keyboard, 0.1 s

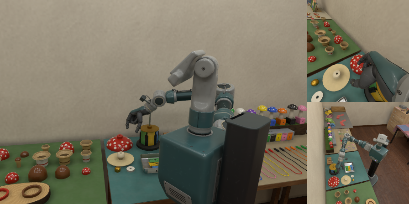R -90 499 1158, -25 93 -29, -75 0 66, 35, tips 15 12 124, 15 81 126, 6 44 74, -10 40 66, -21 39 59. Base. Camera 653, 1 29 96, 100 -5 0

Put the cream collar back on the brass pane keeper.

> a10 f14 s14 e3
